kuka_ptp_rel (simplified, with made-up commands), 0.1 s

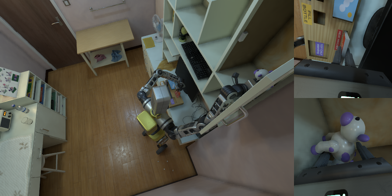R joints 149 24 -72 37 -132 83 -72, 478 -375 961, 91 -40 -12, 11 -5 99, 80. L joints 94 23 -124 75 -77 60 116, 517 153 137, 0 0 -100, 93 -37 0, 12. Torso joints 483. Base. Camera -207 -332 1632, 22 39 -89, 79 -61 -8

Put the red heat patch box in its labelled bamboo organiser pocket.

R: GRIP(59.8)
L: GRIP(29.8)
